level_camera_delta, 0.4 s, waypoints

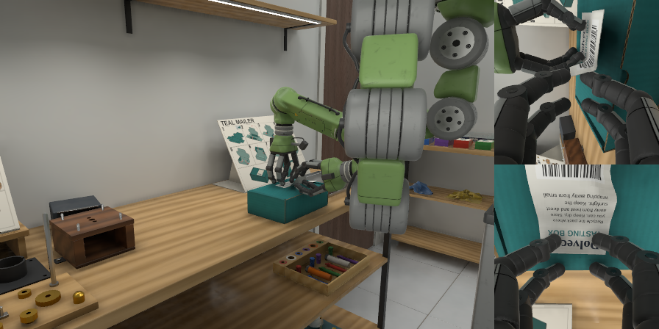R 115 289 1145, -1 100 1, -68 0 -74, 31, tips 19 -23 147, 18 24 147, -18 22 146, -18 -22 146. L 161 265 1045, -70 29 65, 21 96 -20, 9, tips 19 11 146, 18 -14 146, -18 -14 147, -18 14 146. Base. Camera 377, 0 20 98, 100 1 0

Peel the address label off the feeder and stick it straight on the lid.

R501505500499500499498t500500500i500498500m500502501r500496501 L499502502500500500503t500503501i500500500m500500500r500500501 B500500500
